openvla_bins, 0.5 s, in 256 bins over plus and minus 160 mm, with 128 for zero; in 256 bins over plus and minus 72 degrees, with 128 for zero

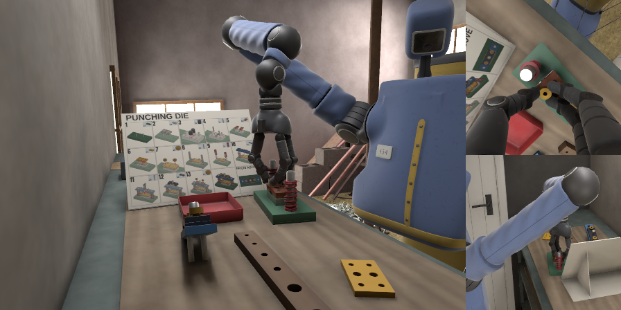R 103 57 855, 3 99 15, 77 7 -64, 10, tips 0 -17 176, 15 17 177, -15 15 177. Camera 281, -3 -99 -15

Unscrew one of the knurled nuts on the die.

127 129 126 125 40 115 0 128 132 126 128 124 126 128 124 127
